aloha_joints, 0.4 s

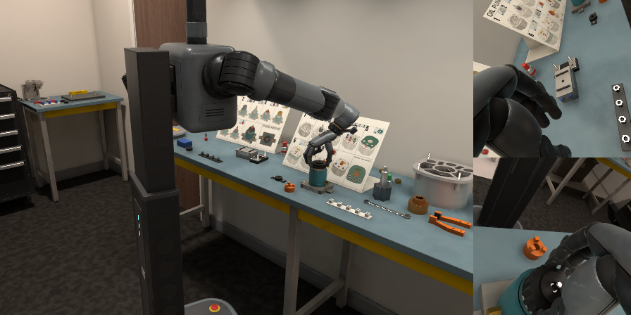R joints 68 19 -67 53 105 -95 -110, 543 -23 927, -1 -2 -100, -91 42 0, 48, tips 17 14 124, 26 78 125, 6 78 125, -14 43 56. L joints -38 60 47 99 104 -86 -66, 296 595 1038, 0 0 -100, -70 71 1, 32, tips 16 -23 124, 26 -70 125, 6 -71 125, -13 -40 66. Torso joints 766. Base. Camera -370 -1119 1443, 42 84 -34, 90 -44 1
[-0.670, 1.043, 0.817, 1.735, 1.823, -1.496, -1.159, 0.33, 0.016, -0.023, 0.124, 0.026, -0.070, 0.125, 0.006, -0.071, 0.125, -0.013, -0.040, 0.066, 1.183, 0.325, -1.178, 0.933, 1.839, -1.653, -1.926, 0.50, 0.017, 0.014, 0.124, 0.026, 0.078, 0.125, 0.006, 0.078, 0.125, -0.014, 0.043, 0.056, 0.766, 0.000, 0.000, 0.000]

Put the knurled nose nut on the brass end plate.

[-0.670, 1.043, 0.818, 1.735, 1.824, -1.497, -1.159, 0.33, 0.016, -0.023, 0.124, 0.026, -0.071, 0.124, 0.006, -0.070, 0.124, -0.013, -0.040, 0.066, 1.180, 0.322, -1.176, 0.932, 1.834, -1.652, -1.926, 0.34, 0.019, 0.041, 0.118, 0.025, 0.065, 0.123, 0.006, 0.064, 0.121, -0.013, 0.043, 0.056, 0.766, 0.000, 0.000, 0.000]
